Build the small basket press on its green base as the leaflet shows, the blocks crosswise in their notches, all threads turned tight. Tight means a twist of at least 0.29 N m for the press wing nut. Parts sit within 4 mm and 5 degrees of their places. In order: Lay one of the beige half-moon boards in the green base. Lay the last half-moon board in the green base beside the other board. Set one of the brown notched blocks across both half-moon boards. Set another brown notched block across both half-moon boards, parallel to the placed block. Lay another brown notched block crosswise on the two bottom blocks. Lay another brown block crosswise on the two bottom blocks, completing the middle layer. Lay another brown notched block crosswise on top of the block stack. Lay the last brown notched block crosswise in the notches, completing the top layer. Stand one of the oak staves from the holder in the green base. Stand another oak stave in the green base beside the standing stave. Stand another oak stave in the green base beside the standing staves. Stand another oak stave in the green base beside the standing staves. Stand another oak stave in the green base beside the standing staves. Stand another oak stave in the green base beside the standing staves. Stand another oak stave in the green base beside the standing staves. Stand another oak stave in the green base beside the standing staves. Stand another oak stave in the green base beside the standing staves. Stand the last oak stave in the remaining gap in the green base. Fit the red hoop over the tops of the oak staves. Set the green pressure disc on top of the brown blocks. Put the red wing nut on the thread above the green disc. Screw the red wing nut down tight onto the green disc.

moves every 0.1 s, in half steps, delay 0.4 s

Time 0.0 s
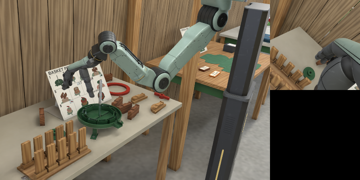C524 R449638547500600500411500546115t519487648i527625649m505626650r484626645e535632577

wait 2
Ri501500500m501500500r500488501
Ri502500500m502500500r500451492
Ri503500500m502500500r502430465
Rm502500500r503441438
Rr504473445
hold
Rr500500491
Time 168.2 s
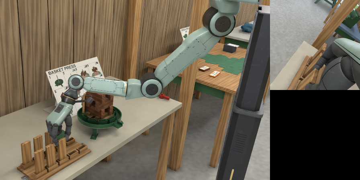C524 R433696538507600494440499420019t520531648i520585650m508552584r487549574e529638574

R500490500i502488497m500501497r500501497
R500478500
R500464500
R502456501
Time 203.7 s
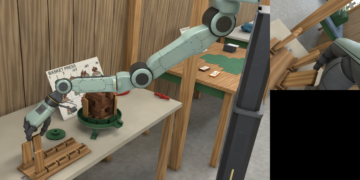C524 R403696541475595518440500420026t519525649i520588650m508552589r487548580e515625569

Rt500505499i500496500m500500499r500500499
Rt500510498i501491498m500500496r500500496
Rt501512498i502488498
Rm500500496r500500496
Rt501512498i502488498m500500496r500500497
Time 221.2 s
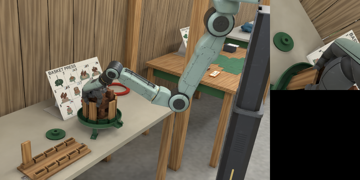C524 R458684608507597525406499534020t520529648i520583650m508554576r487552568e565658581

R500502500t500499500i500501500
Rt500498500i500502500
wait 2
Ri500501500
R500498500
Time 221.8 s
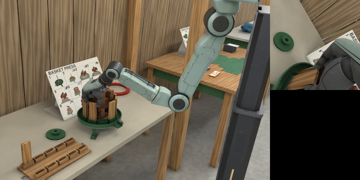C524 R459685608507597525406499534025t519526648i520586650m508554576r487552568e565658581

R500488500
R500476500m500500501r500500501
R497466495500498500500m500499503r500499502
R491462487501494498500r500499502
R472474460507482498500m500499505r500498504
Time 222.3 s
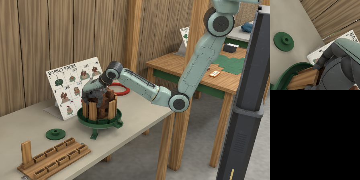C524 R459685608507597525406499534026t519526648i520587650m508554576r487552568e565658581

R452490430511470496500m500499507r500499506
R443500413513466498500t500499500m500500507r500498507
R439506408513464498500i500501500m500500506r500499506
R439508408511462499500m500500503r500499504
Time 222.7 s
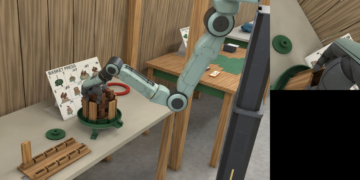C524 R458678607507597525405499532025t519526648i520587650m508553579r487551569e562657581

R438508410510462501500m500500502
R440512411511464502500m500500502
R438512410510464504500r500500501
R438514410510464504500
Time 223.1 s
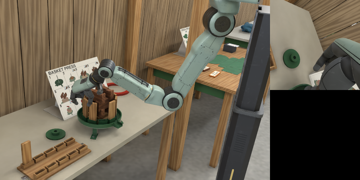C524 R445677590502593536400499507026t519525648i520587650m508552587r487549577e554654576

R438514410510462506500
R438514412510462506500
R438516415510462506500
R438518415509460508500
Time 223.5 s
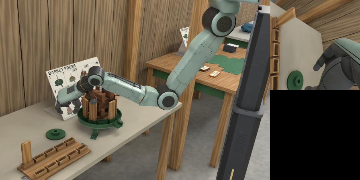C524 R431679570491590543402500479026t519525648i520588650m508552589r487549579e546650570

R440520416508458509500
R440522422508460509500
R442522429508462509500
R453520441505468510500
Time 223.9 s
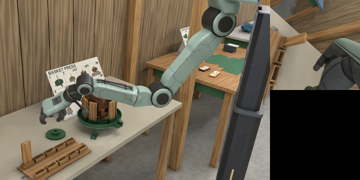C524 R416682551476585547412501453026t519525648i520588650m508552589r487549580e537644563

R464516456503474508500
R478510476500484506500
R492502493
hold
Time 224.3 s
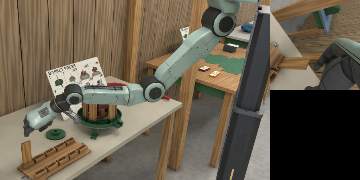C524 R402687533457579544430502429026t519525648i520588650m508552589r487549580e527634558

hold
hold
hold
hold
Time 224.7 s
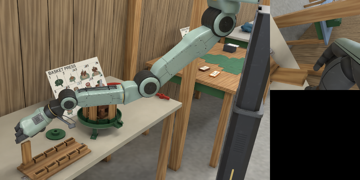C524 R397689526449577540439501421026t519525648i520588650m508552589r487549580e522629556

R499502502
hold
hold
R500514500
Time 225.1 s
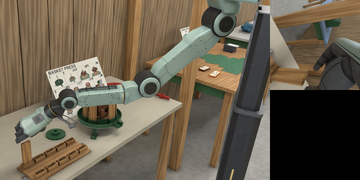C524 R397689526449577539439500421026t519525648i520588650m508552589r487549580e522629556

R501528498500498500500
R501532498
R502528501
R502518501
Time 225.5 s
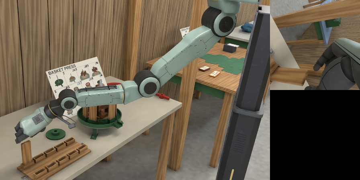C524 R397689526449577539439500421026t519525648i520588650m508552589r487549580e522629556

hold
hold
hold
hold
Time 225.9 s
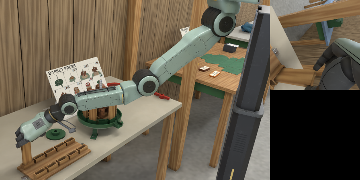C524 R397696526449577539440500420026t519525648i520588650m508552589r487549580e521627556

Rt500503500i500498500
Rt500504500i500496500
hold
Rt500503500i500496500
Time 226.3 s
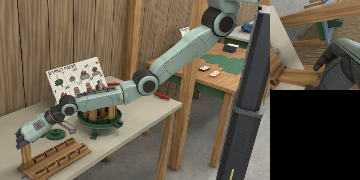C524 R397696526449577539440500420026t519525648i520588650m508552589r487549580e521627556

Rt500498500i500499500
Rt500503500i500496500m500500499r500500499
Rt501508499i501492499m500500496r500500496
Rt501512498i501488498
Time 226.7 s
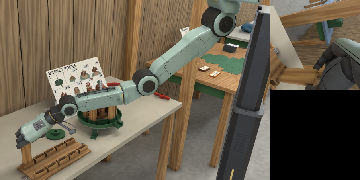C524 R397696526449577539440500420022t519528648i520585650m508552589r487549580e521627556

Rm500500496r500500496
Rt501513497i502487497m500500496r500500497
Rm500500496r500500497
Rm500500496r500500497
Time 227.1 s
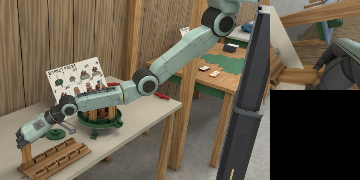C524 R397696526449577539440500420020t520529648i520584650m508552587r487549577e521627556

Rm500500496r500501497
hold
R500494500m500500497r500501497
R500482500
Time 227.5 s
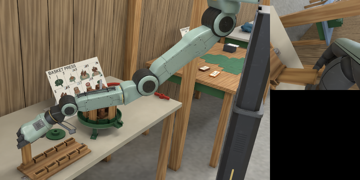C524 R397696526449577539440500420019t520529648i520583650m508552582r487549573e521627556

R500470500m500501498r500501498
R502460501
R506454505m500501499r500502499
R512456513500502500500
